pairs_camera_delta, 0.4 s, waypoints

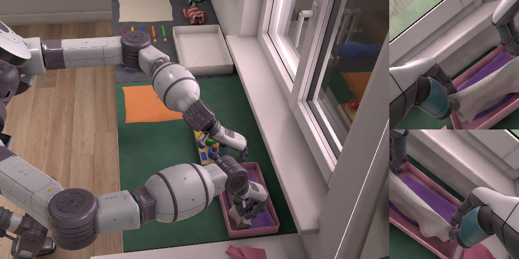R 162 270 1462, -19 74 65, 95 -4 32, 0, tips 21 51 152, 30 70 155, 5 68 154. L 135 122 1600, 2 72 70, -100 5 -2, 0, tips 22 -50 152, 29 -69 154, 6 -66 152. Base. Camera 1287, 4 -72 -69

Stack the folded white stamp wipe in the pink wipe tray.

R: position x=+22 y=-2 z=+4 rotation rx=+1.2 ry=+3.9 rz=-4.1 thumb thumb_x=+1 thumb_y=+9 thumb_z=-3 index index_x=+0 index_y=-8 index_z=-3 middle middle_x=+0 middle_y=-3 middle_z=-1 | L: position x=+6 y=+4 z=+4 rotation rx=-0.2 ry=+0.7 rz=-0.8 grip=+1 thumb thumb_x=+1 thumb_y=-9 thumb_z=-3 index index_x=+0 index_y=+8 index_z=-3 middle middle_x=+0 middle_y=+0 middle_z=+0 | base forward=+0 left=+0 turn_left=+0.0
